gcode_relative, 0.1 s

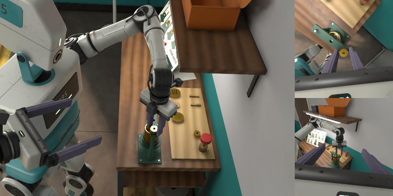R 330 -170 535, 46 85 -27, 87 -49 -7, 128. L 445 119 224, -1 0 -100, 94 -34 0, 37. Base. Camera 624 -578 1154, -21 65 -73, 93 37 7

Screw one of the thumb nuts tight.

T2 G91 G1 X-0.7 Y0.5 Z0.0 A-0.4 B-0.1 C2.5 S37.2
